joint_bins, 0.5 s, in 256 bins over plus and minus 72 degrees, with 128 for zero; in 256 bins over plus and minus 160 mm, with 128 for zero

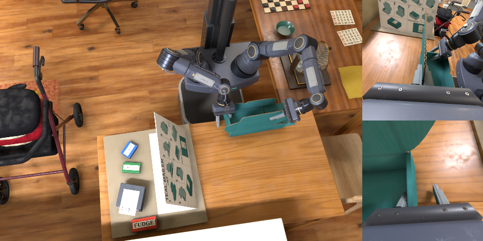R joints 17 30 58 117 -80 59 78, 469 -83 873, 56 0 -83, 4 -100 3, 51. L joints 11 31 20 61 25 87 -81, 537 120 1053, -1 -82 -57, -100 -4 7, 3. Torso joints 359. Base. Camera 1148 -443 2575, -39 7 -92, 14 99 2

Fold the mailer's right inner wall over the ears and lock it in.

128 120 133 131 130 126 132 116 128 128 128 128 128 128 128 0 128 128 128 128
